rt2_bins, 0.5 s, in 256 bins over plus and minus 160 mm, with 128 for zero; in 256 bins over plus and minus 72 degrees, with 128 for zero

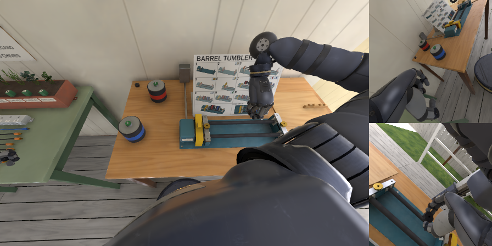R 263 -403 1016, 0 0 -100, -97 26 0, 22, tips 15 26 124, 23 63 126, 6 63 125, -10 43 56, -22 42 51. L 388 402 1040, 0 0 -100, -50 86 0, 21, tips 17 -22 106, 17 -73 107, 6 -43 74, -10 -40 66, -22 -39 59. Base. Camera 112 -30 1408, 47 -22 -85, -43 -90 0

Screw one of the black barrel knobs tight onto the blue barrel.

0 128 128 128 128 128 128 236 128 128 128 128 128 128 128 128 128 128 128 128 128 128 128 127 129 128 128 128 128 198 128 128 128 128 128 128 128 128 128 128 128 128 128 128 128 128 128 159
